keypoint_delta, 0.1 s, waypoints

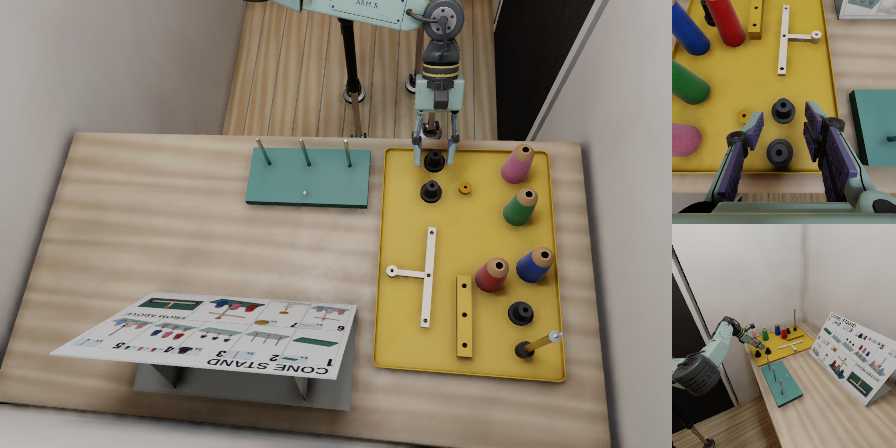R 100 844 461, -6 77 -64, -100 0 9, 48. Base. Camera 938, -10 93 36, 99 11 0

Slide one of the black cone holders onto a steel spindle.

R499531475499500500499500501 B499500500
